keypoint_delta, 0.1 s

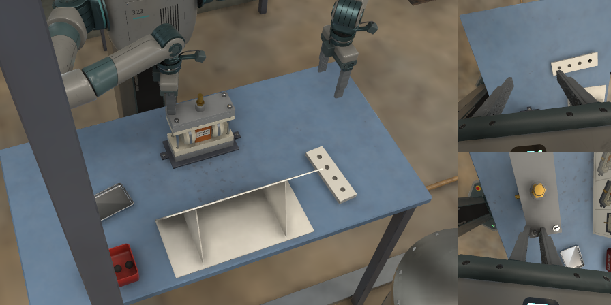R -120 1342 1144, 0 100 0, 2 0 -100, 22. L 344 1301 1224, 0 100 0, 36 0 -93, 98. Base. Camera 2420, 3 81 59, 100 -3 0

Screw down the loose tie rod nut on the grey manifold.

R499500500501499484500499516 L500500500 B500500500
